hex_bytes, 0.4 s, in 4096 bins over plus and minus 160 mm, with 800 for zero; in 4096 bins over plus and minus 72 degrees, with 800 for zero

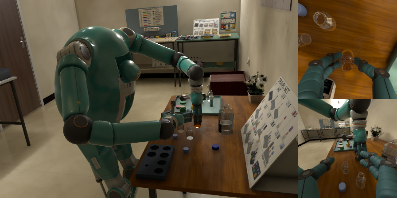R 95 457 1054, 32 16 94, 95 1 -32, 63, tips 0 -40 145, 12 39 147, -12 39 147. L 194 546 1170, 1 100 0, 11 0 99, 27, tips 0 23 145, 12 -20 147, -12 -21 146. Base. Camera 587, -3 34 94, 100 8 0

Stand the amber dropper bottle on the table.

8008008008008008008118008008008008008008008008008007FE7FB8017FF7FBBD18008A982C80076082580076D822800800800
